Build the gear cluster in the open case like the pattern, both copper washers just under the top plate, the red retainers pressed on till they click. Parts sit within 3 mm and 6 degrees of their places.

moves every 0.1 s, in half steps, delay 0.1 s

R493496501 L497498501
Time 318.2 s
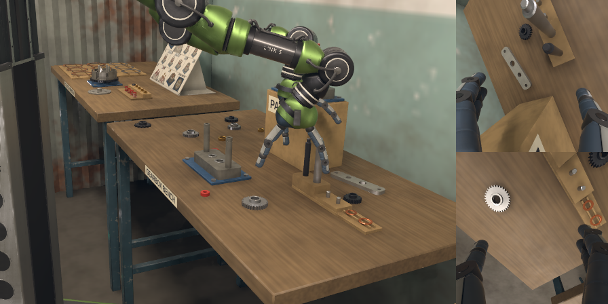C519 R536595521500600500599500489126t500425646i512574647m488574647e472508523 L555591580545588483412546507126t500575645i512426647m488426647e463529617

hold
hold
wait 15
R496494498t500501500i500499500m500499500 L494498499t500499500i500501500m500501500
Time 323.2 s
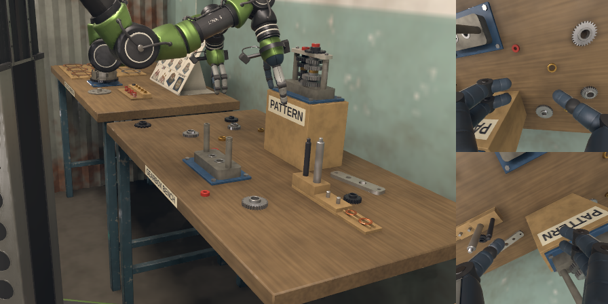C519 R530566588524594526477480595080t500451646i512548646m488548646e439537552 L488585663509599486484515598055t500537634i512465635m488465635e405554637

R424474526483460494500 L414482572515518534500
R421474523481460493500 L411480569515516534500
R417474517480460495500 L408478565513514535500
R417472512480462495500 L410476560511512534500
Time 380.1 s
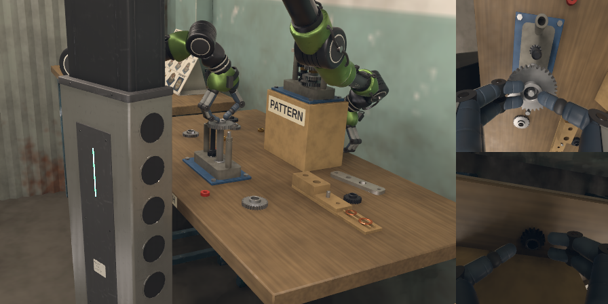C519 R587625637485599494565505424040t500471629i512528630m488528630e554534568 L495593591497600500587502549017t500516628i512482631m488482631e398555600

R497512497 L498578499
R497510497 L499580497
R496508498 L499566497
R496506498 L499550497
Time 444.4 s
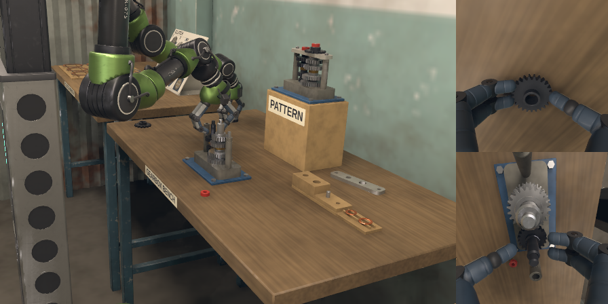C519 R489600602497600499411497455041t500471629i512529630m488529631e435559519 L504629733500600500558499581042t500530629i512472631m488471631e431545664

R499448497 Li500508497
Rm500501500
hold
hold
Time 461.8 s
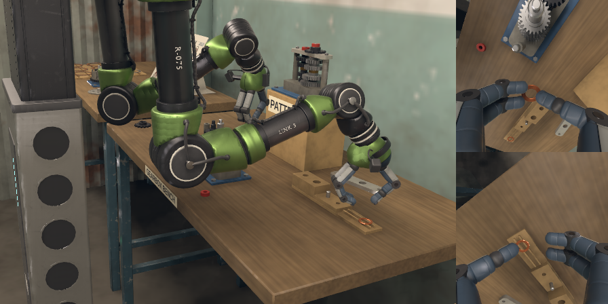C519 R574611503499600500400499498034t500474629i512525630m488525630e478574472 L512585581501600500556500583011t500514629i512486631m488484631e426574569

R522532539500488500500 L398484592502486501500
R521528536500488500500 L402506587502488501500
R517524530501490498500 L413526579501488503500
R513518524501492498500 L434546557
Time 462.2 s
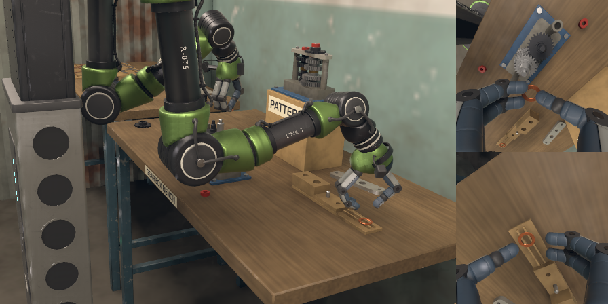C519 R577616509499600500400499492034t500474629i512525630m488525630e482574473 L498583594501600499551500586011t500514629i512486631m488484631e416574567

R508514517 L457554535502494501500
R504508511 L477542516
hold
hold
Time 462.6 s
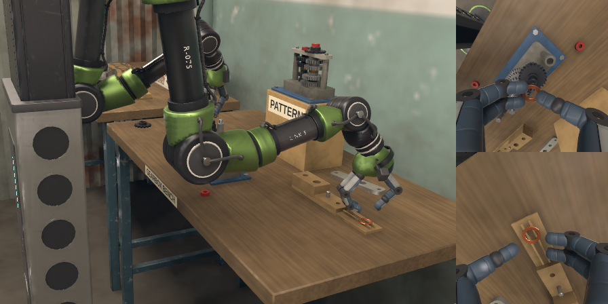C519 R579618512500600500401500489034t500474629i512525630m488525630e484574474 L489591601500600499547500588011t500514629i512486631m488484631e406572563

R500498500
L498500499
L498500499
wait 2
R499498497
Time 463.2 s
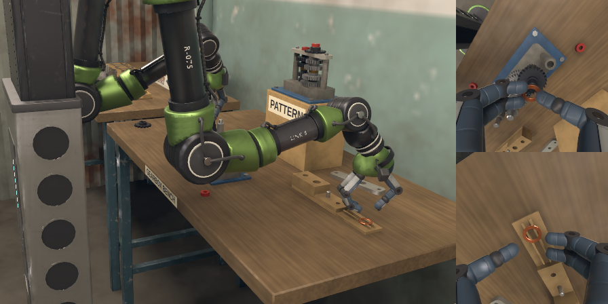C519 R579618512500600500401500489034t500474629i512525630m488525630e484574474 L489592602500600500547500588011t500514629i512486631m488484631e405572563

hold
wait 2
L498502499501500498500
L499506502503500497500
L499512502
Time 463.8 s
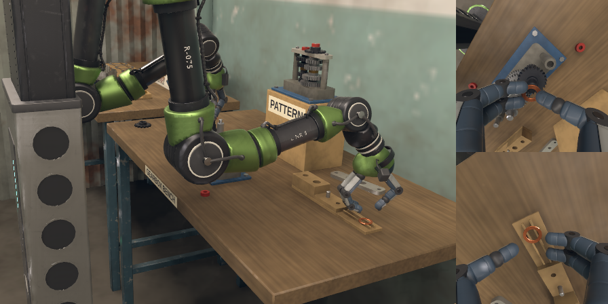C519 R579618512500600500401500489034t500474629i512525630m488525630e484574474 L489592602501600500547500588011t500514629i512486631m488484631e405572563

L500518500503500497500
L498522499
L498524499
L498524499
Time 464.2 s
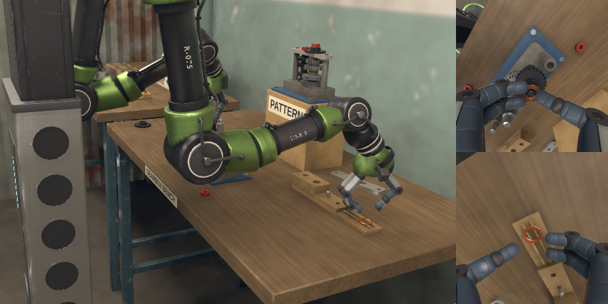C519 R579618512500600500401500489034t500474629i512525630m488525630e484574474 L489596602502600502547497588011t500514629i512486631m488484631e403571562

L498522499
L498516499
hold
hold
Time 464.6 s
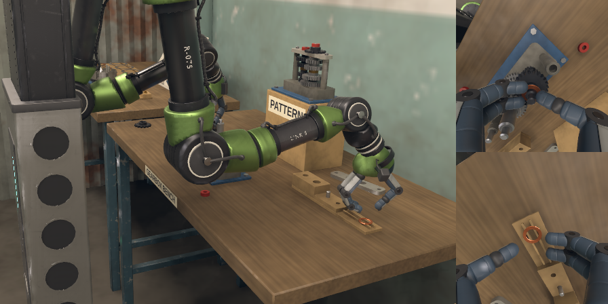C519 R579618512500600500401500489034t500474629i512525630m488525630e484574474 L489599602502600502547497588011t500514629i512486631m488484631e401571562

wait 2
Lt500499499i500501499m500503499
L498498499t500503500i500498499m500500499
L498496499t500507501i500494500m500496500
L498494499t500509501i500492500m500494500
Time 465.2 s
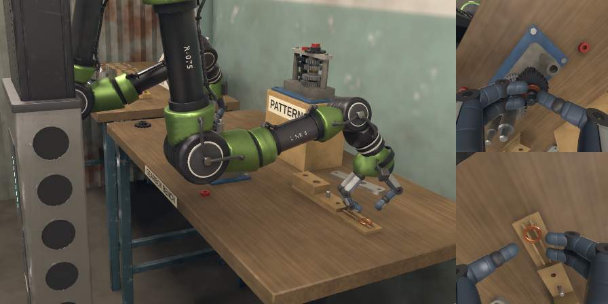C519 R579618512500600500401500489034t500474629i512525630m488525630e484574474 L489599602502600502547497588012t500515628i512486630m488484630e401571562

L498486499
L498474499
L498460499t500501500
L498452499
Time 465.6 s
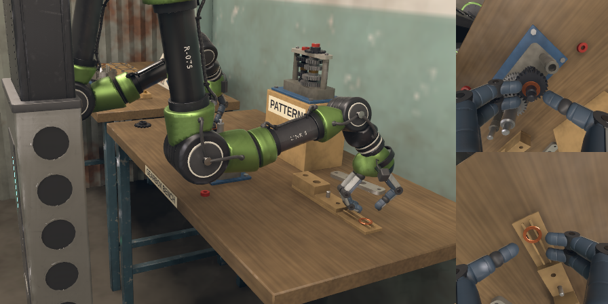C519 R579618512500600500401500489034t500474629i512525630m488525630e484574474 L489596602502600502547497588027t500523630i512479630m488479631e402571562

L498462499
hold
L498490499
hold
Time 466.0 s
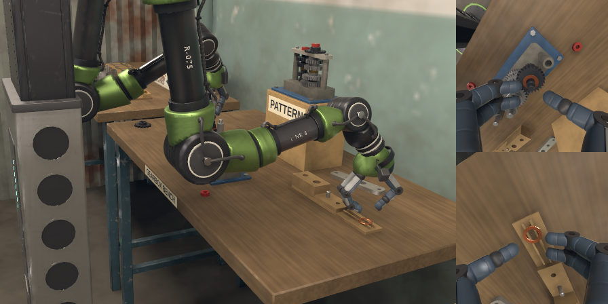C519 R579618512500600500401500489034t500474629i512525630m488525630e484574474 L489591602502600502547497588027t500523630i512478630m488478631e405572563

hold
hold
R500492500 L506478492t500499500
R502486501 L518460484t500497498i500502499m500502499
R506478501 L543456465500502500500t500497500i500503500m500503500
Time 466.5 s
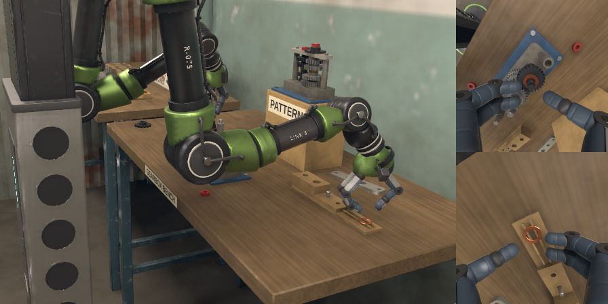C519 R579618512500600500401500489034t500474629i512525630m488525630e484574474 L489590602502600502547497588027t500523629i512478630m488478631e405572563

R508472502500502500500 L568468443500504500500t500499500i500501500m500501500
R511462501 L592492426497506501500t500497499i500502499m500502499
R511456501500504500500 L603510416497506501500t500500501i500500501m500500501
R513450501500504500500 L607528411497506501500t500498499i500501500m500502500
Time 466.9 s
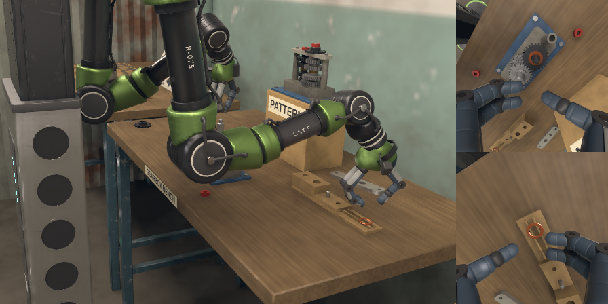C519 R580614513500600500401500489034t500474629i512525630m488525630e486573475 L498585595502600502549497587022t500520629i512480630m488480630e416574567

R514448502500504500500 L607536411t500499501i500502501m500502501
R514446504500504500500 L607544411498506499500t500498500i500501500m500501500
R514444504500504500500 L607548413498506499500t500499501i500502500m500502500
R514444504500504500500 L604552414498506499500t500498499m500502499
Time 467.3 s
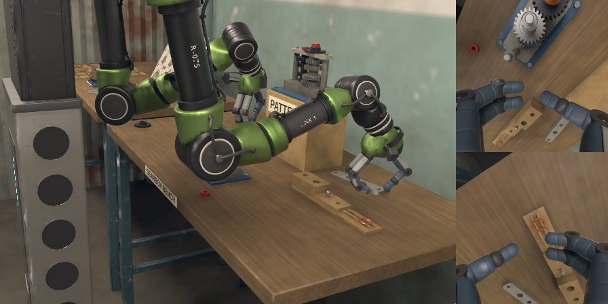C519 R583605513500600500400500492034t500474629i512525630m488525630e490573477 L519591579501600501552498586019t500518629i512482630m488482631e433574568

R514444502500506500500 L604554414498506499500t500500501m500501500
R514444502 L603556416498506499500
R514444502500504500500 L605558416498506499500
R512448503500504500500 L605560416498506499500
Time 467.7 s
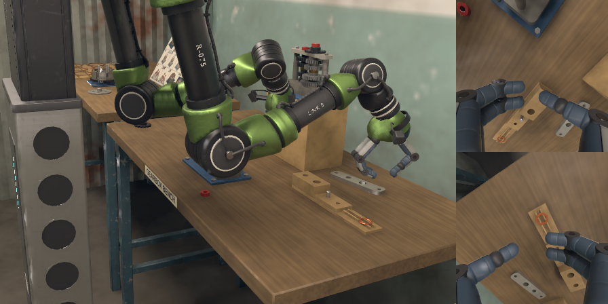C519 R586596514500600500400500494034t500474629i512525630m488525630e495571479 L536600565500600501554499584018t500518630i512483630m488483630e447571564

R512450503500504500500 L603562416t500500499
R510456502500504500500 L602562417498506499500
R510460502 L599560420
R505468503 L586552429498504499500
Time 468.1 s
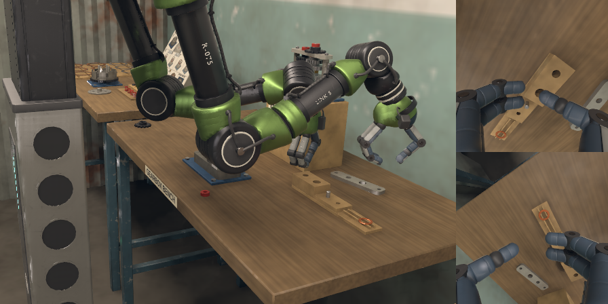C519 R588589514500600500400500497034t500474629i512525630m488525630e500570481 L553610551500600501557499582018t500518629i512483630m488483631e462566558

R504476502500502500500 L568542443498504499500
R501484503 L543526465
hold
hold
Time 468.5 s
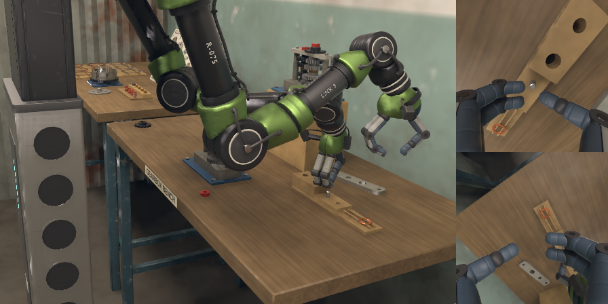C519 R589585514500600500400500497034t500474629i512525630m488525630e501569482 L563617543499600501558500581018t500518629i512483630m488483631e471561554

hold
hold
hold
hold
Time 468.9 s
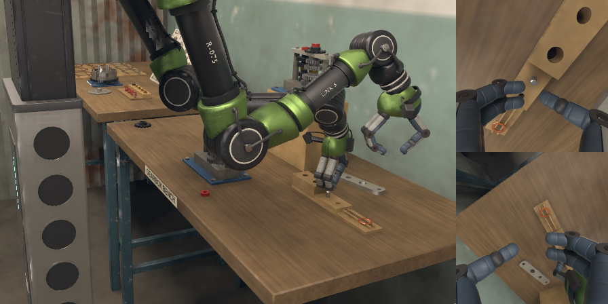C519 R589585514500600500400500498034t500474629i512525630m488525630e502569482 L564617542500600500559500581018t500518629i512483630m488483631e472560554

L498516504499500497500
L498532504
L496540505
L497536503
L497524503
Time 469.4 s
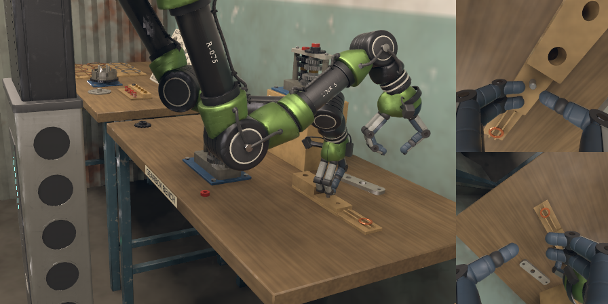C519 R589585514500600500400500498034t500474629i512525630m488525630e502569482 L564621542500600500559500581018t500518629i512483630m488483631e471561554

L497512501
hold
hold
hold
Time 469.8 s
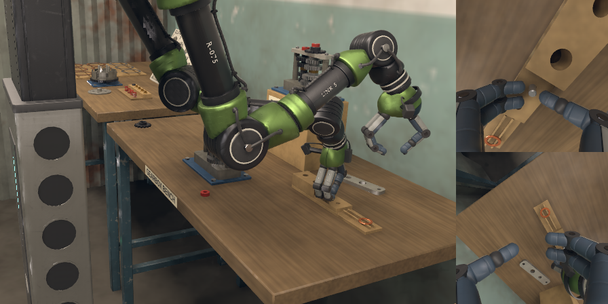C519 R589585514500600500400500498034t500474629i512525630m488525630e502569482 L564624542501600500559500581018t500518629i512483630m488483631e471561554

Lt500496500i500504500m500504500
Lm500505500
Lt500496500i500505500m500505500
Lt500496500i500505500m500505500
Lt500496500i500505500m500505500
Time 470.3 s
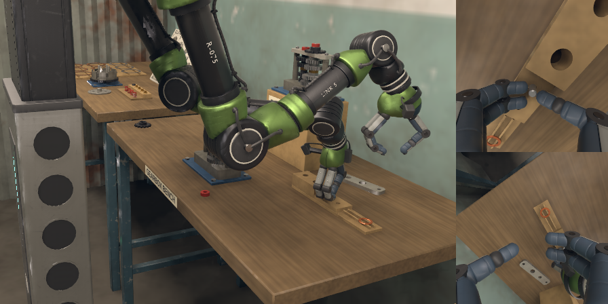C519 R589585514500600500400500498034t500474629i512525630m488525630e502569482 L564624542501600500559500581009t500514629i512487630m488487631e471561554

Lt500496500i500505500m500505500
Li500502500m500505500
Lt500501500i500499500m500505500
Lt500498499i500502499m500500499
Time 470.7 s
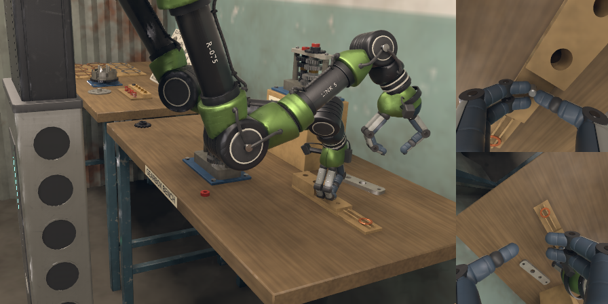C519 R589585514500600500400500498034t500474629i512525630m488525630e502569482 L564624542501600500559500581002t500511630i512490631m488493631e471561554

Lt500497498i500503498m500500499
hold
Li500504499
hold
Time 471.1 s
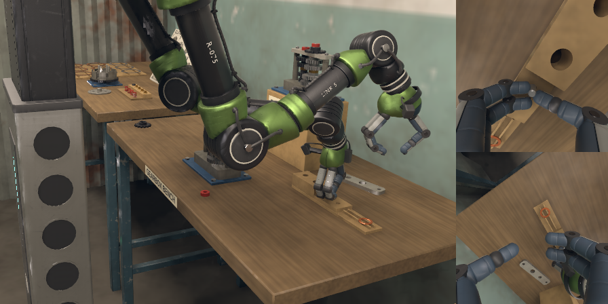C519 R589585514500600500400500498034t500474629i512525630m488525630e502569482 L564624542501600500559500581001t500510629i512490631m488494630e471561554

hold
R496502500 L497486501i500504498
R494508499 L497470503
R492514498500498500500 L490448508
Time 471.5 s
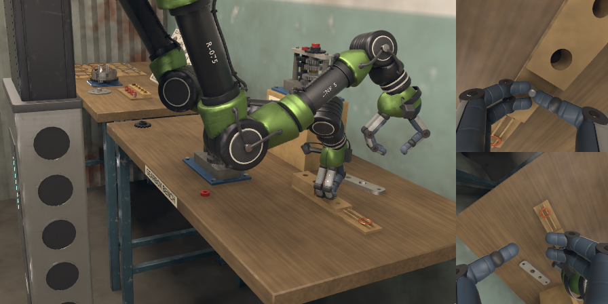C519 R589585514500600500400500498034t500474629i512525630m488525630e502569482 L564623542501600500559500581001t500510629i512490631m488494630e471561554

R489520499 L478428519
R487526499 L457416535497500501500
R487530499500498500500 L435412554
R487534499500496500500 L416418571497502503500
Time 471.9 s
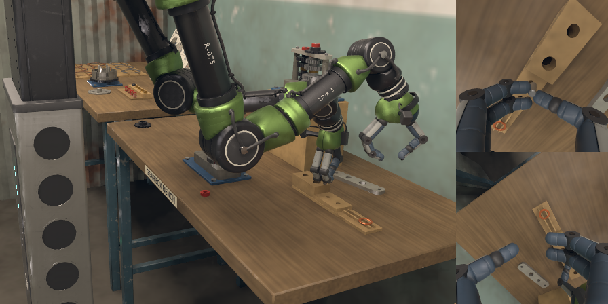C519 R588589514500600500400500497034t500474629i512525630m488525630e500570481 L561612546501600499558500581001t500510629i512490631m488494630e468563555

R485538500 L406428580
R483542499500496500500 L399436585498502504500
R484542497 L396444586498502504500
R484544497500496500500 L393450589497502505500
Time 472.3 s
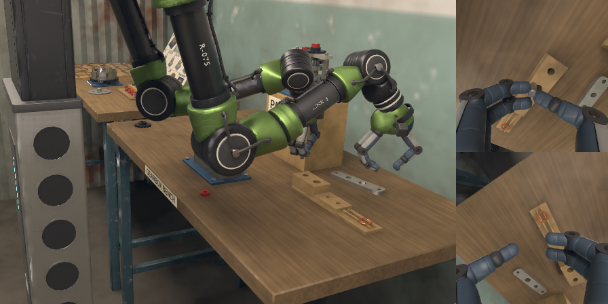C519 R586596514499600500400499494034t500474629i512525630m488525630e495571479 L544599560500600497559502580001t500510629i512490631m488494630e453570563

R484544497 L392456591
R484544497501496498500 L392460591497502505500
R484544497501496498500 L391464593
R484542497 L391468593498502504500
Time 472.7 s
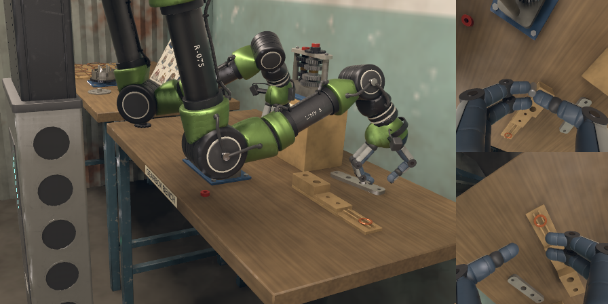C519 R584603513500600500400500493034t500474629i512525630m488525630e492572478 L529593573498600496560504580001t500510629i512490631m488494630e443573567

R484542497500496500500 L389470592497502503500
R484542497500496500500 L389474592
R486542498500496500500 L389478592498502504500
R486540498 L389484592497502505500
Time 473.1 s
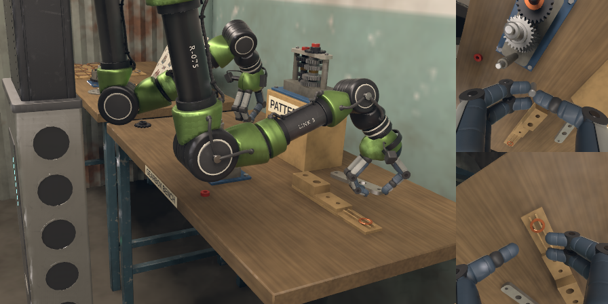C519 R581611513500600500400500490034t500474629i512525630m488525630e487573476 L509588590497600494561507579001t500510629i512490631m488494630e426574569

R486536496500496500500 L389490592
R488532497 L391500593498502504500
R490526498 L395512588498502504500
R492520498 L415528569
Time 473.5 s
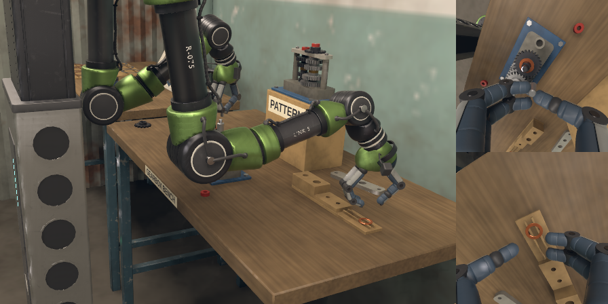C519 R580616512499600500401499489034t500474629i512525630m488525630e485574475 L492588605495600492562510578001t500510629i512490631m488494630e416574565

R495516497 L439540547
L466534526
Lt500499500i500504497
R498500499
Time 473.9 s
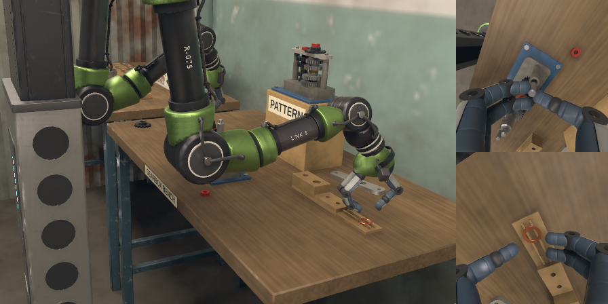C519 R579618512499600500401499489034t500474629i512525630m488525630e484574474 L484593611494599491562511578001t500510629i512490631m488494630e412573560

L498502499
hold
hold
hold
R498504499 L500500496502500496500
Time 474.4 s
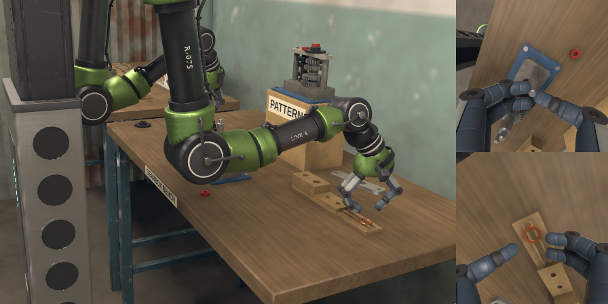C519 R579618512500600500401500489034t500474629i512525630m488525630e484574474 L484594611494599492562510578001t500511629i512490630m488494630e411573560

R499510497 L502502492503500495500
R497516497 L503504493503500495500
R497520497 L502504496
R499522497 L499506497
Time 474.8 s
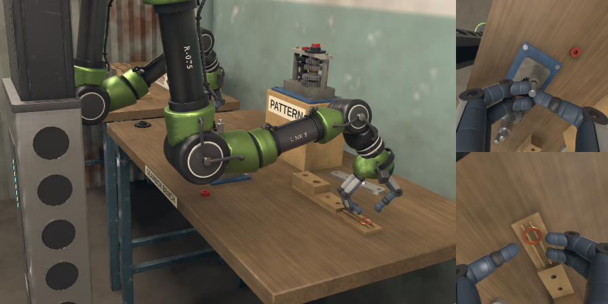C519 R579620512499600500401499489034t500474629i512525630m488525630e483574474 L485594610496600493562508578001t500511629i512490630m488494630e409572559

R498524499 L498506499501500498500
R498520499 L498508499
R498516499 L498510499
R498512499 L498514499
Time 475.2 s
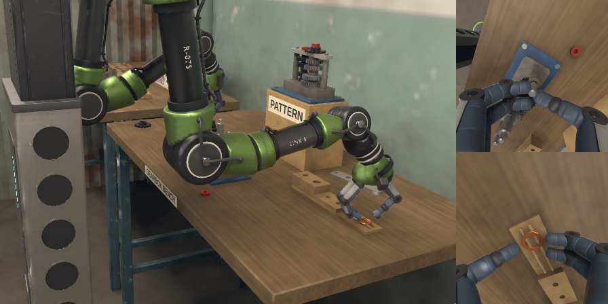C519 R579623512499600500401499489034t500474629i512525630m488525630e483574474 L485595610497600493562507578001t500511629i512490630m488494630e408572559

R498510499 L498516499
R498506499 L498514499
hold
hold
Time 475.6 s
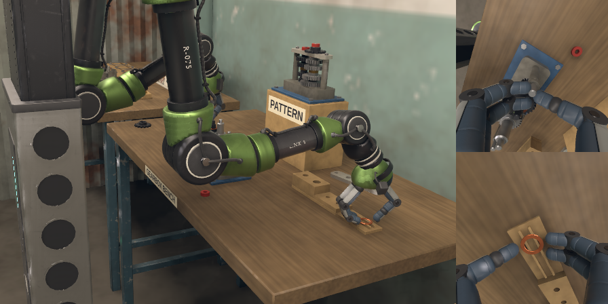C519 R579625512499600500401499489034t500474629i512525630m488525630e483574474 L485598610497600493562507578001t500511629i512490630m488494630e407572558

hold
hold
Rt500505500i500495500m500495500 L498498499i500502499
Lt500499500i500501500
Rt500505500 L498496499t500502500i500498500m500498500
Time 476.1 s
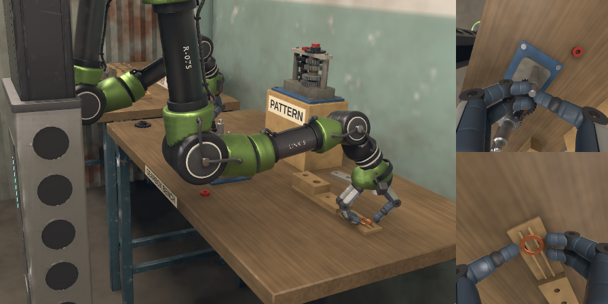C519 R579626512499600500401500489032t500475629i512524630m488525630e483574474 L485598610497600493562507578001t500511629i512490630m488494630e407572558

Rt500505500i500495500m500495500 L498494499t500503500i500497500m500497500
Rt500505500i500496500m500495500 L498488499t500505500i500496499m500495500
Rt500505500i500495500m500495500 L498480499t500507500i500494500m500491501
Rt500499500i500495500m500501500 L498470499t500505500
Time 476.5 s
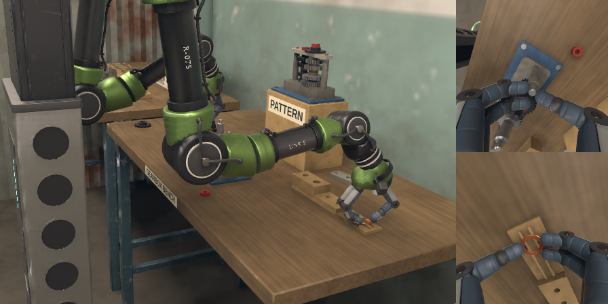C519 R579625512500600500401500489019t500482629i512518630m488519631e483574474 L485597610497600493562507578008t500514629i512487630m488490630e408572558

Rt500498500m500502500 L498464499i500497500
Ri500495500 L498470499
Rt500503499i500500499m500497499
Rt500505499i500500499m500496499
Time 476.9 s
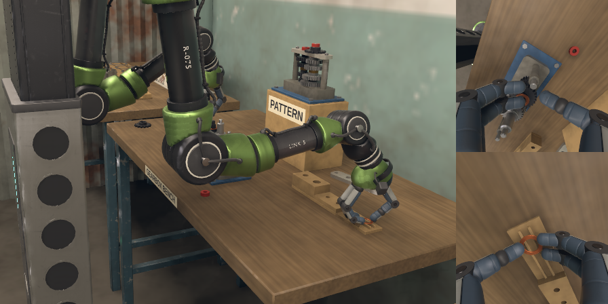C519 R579625512500600500401500489018t500481629i512514631m488519631e483574474 L485593610497600493562507578017t500518629i512483631m488484631e409573559

Rt500504499
Rt500502500
Rt500502499
Rt500503499i500498499
